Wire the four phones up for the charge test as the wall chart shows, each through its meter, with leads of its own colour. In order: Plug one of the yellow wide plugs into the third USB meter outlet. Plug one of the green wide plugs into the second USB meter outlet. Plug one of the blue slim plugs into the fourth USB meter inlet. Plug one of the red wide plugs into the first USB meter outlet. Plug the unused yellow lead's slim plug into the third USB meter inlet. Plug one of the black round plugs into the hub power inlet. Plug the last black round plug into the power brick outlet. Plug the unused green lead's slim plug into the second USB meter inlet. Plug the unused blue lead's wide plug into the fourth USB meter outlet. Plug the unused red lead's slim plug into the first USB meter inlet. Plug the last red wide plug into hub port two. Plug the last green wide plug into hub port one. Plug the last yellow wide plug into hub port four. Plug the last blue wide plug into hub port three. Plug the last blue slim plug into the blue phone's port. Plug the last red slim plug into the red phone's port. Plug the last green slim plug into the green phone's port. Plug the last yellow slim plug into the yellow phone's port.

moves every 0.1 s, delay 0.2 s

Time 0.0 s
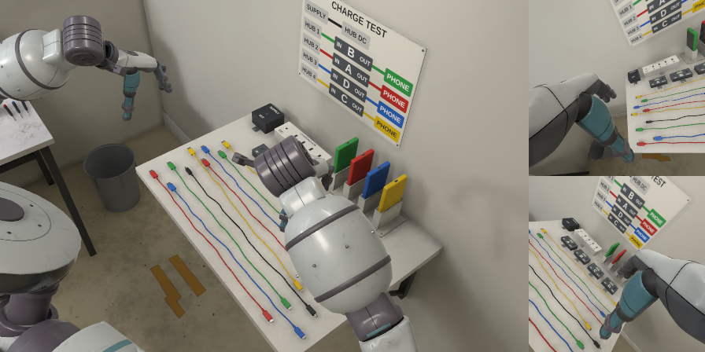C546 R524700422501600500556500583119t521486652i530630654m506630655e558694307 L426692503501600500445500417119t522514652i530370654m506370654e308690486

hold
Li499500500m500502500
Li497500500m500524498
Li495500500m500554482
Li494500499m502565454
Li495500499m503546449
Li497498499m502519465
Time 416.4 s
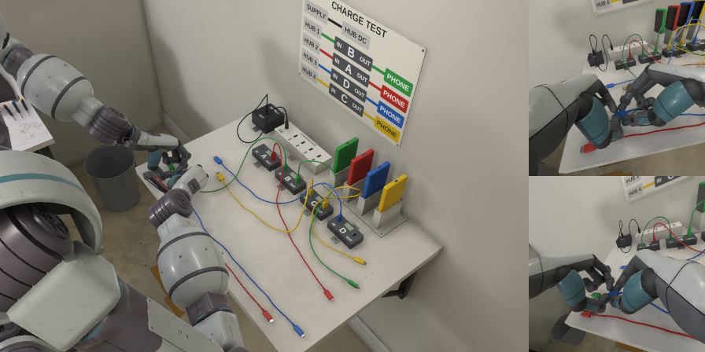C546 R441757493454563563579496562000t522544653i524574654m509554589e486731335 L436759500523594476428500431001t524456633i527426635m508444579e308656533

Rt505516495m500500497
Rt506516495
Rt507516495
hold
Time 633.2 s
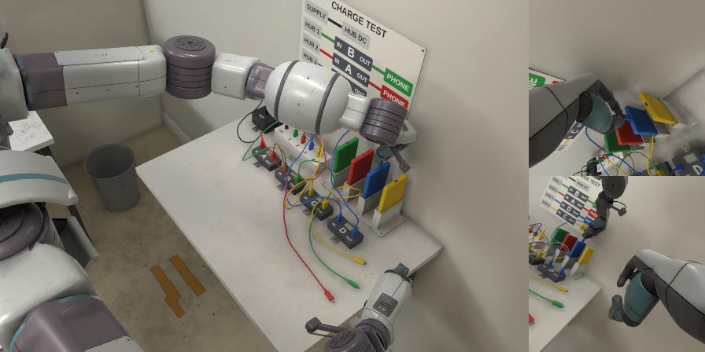C546 R571731382536582545551442564010t524537633i526580635m509554593e504637256 L577715476477593530422500438000t525450653i529429654m509446593e460654482

L499509501499499500500
L499510501t500493498
L500511500
L500511500500499501500
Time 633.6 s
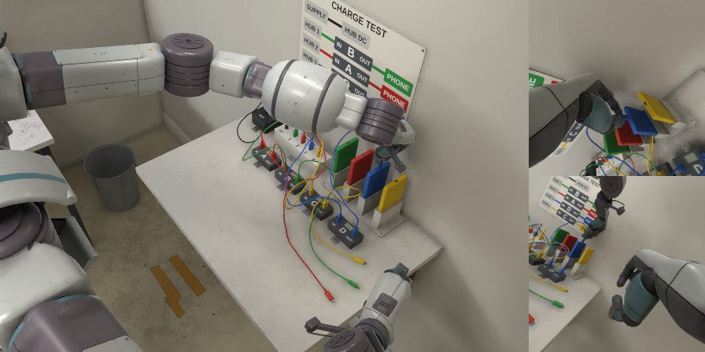C546 R571731383536582545551442564010t524537633i526580635m509554593e504637256 L577716476479593530420501440000t524450653i529429653m509446593e459654484

hold
hold
hold
hold
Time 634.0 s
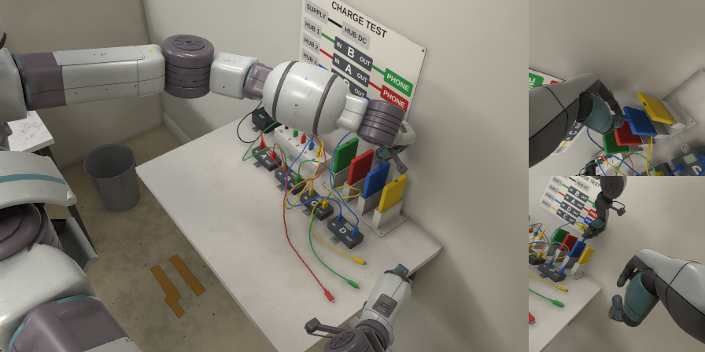C546 R571732382536582545551442564010t524537633i526580635m509554593e504637256 L577716476479593530420501440000t524450653i529429653m509446593e460654483

L499507500t498510500i496499501
L500504500t498516500i492490502
L500503500t499521500i492485502
Lt499513501i493484501m499500500
Lt500504501i498493500
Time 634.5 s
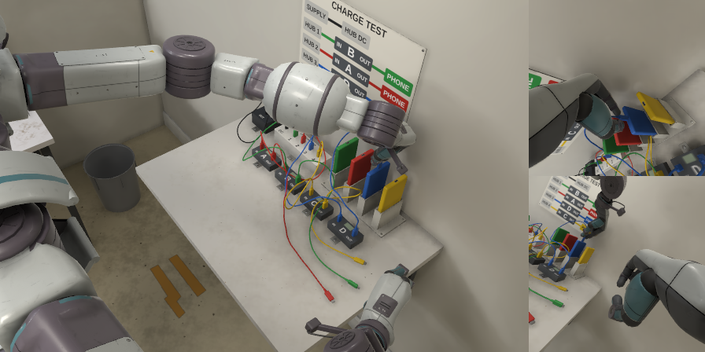C546 R572732383536582545551442564010t524537633i526580635m509554593e504637256 L577717476478593529420500440011t521465653i523420655m509446593e460655483

L499499500i500500499
Li501503499
Li500502500
L500501501i500501500
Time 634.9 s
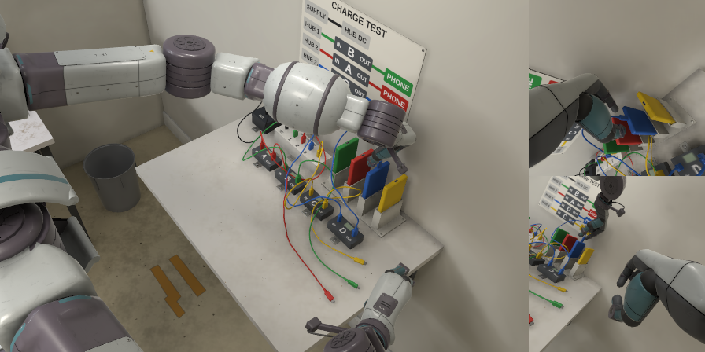C546 R571731383536581545551442564010t524537633i526580635m509554593e504637256 L577716476478593530420500440018t521469654i522414655m508446593e460654483

L500499500
L502492497
L504484493
L506473487
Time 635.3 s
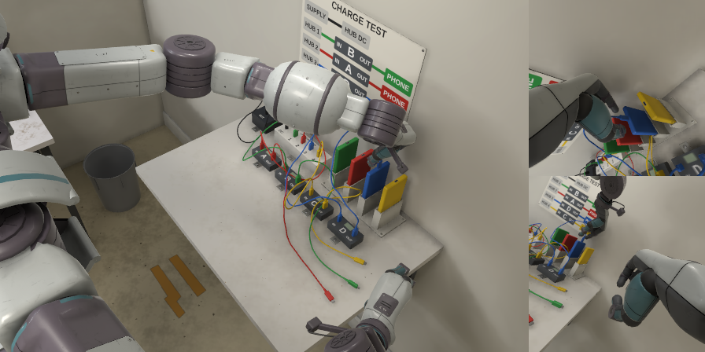C546 R572731383536581545551442564010t524537633i526580635m509554593e504637256 L577716476478593530420500440017t521469654i523415655m508446593e460654483

L504466481
L492469474497500498500e499486507
L476478470494500496500e489494522
L462489471492500495500e479506534
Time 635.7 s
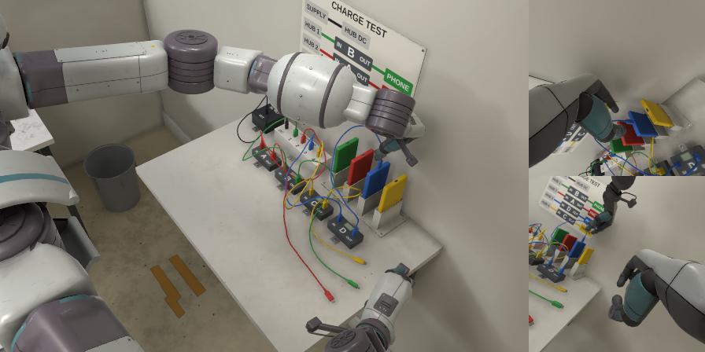C546 R572731382536581545551442564010t524537633i526580635m509554593e504637256 L578703468479594528420500440017t521469654i523415655m508446593e462648482

L455496473491500494500e475514536
L452502473490500494500e473519534
L453501472490500494500e473520530
L454500472490500494500e474520526
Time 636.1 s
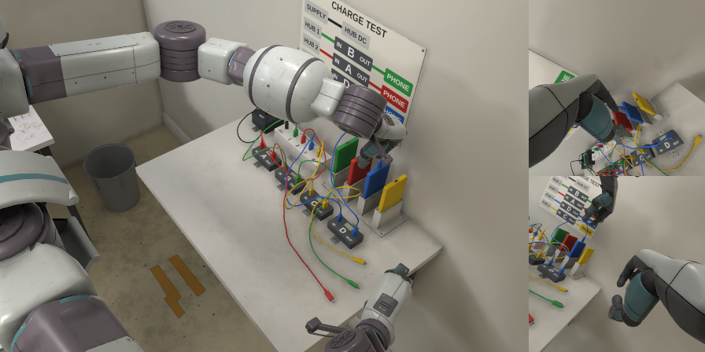C546 R571731383536582545551442564010t524537633i526580635m509554593e504637256 L562700456489598518420502440017t521469654i523415655m508446593e452652496

L454502472490500495500e475522522
L456502474490500495500e477521518
L461501478491499496500e480518514
L475502487494499498500
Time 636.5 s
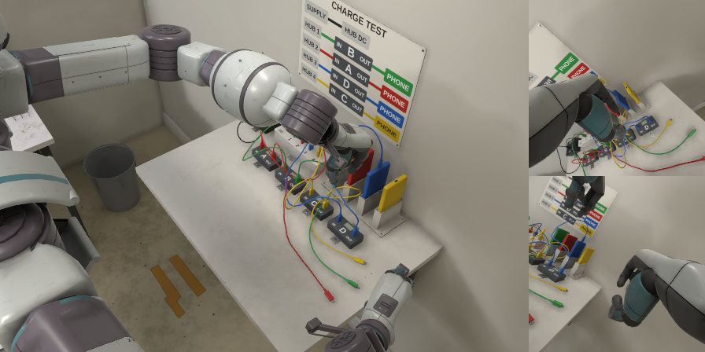C546 R572731382536581545551442564010t524537633i526580635m509554593e504637256 L546700445497600507420502441017t521469654i523415655m508446593e444659504

hold
L500501499
hold
hold
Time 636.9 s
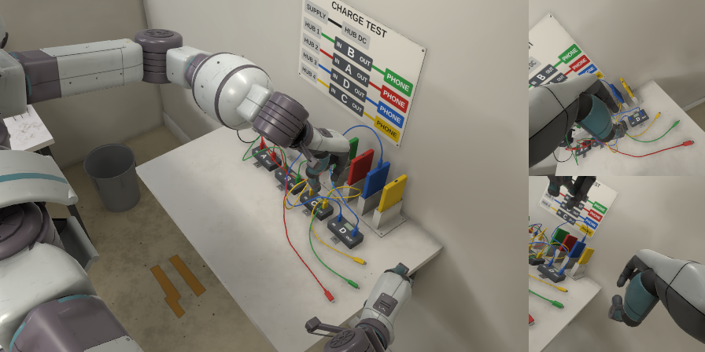C546 R572731383536581545551442564010t524537633i526580635m509554593e504637256 L538700440501600500420501440017t521469654i523415655m508446593e438664508

hold
hold
hold
R493507506496504504500i500498500 L497509499494501496500t500497500i500502500
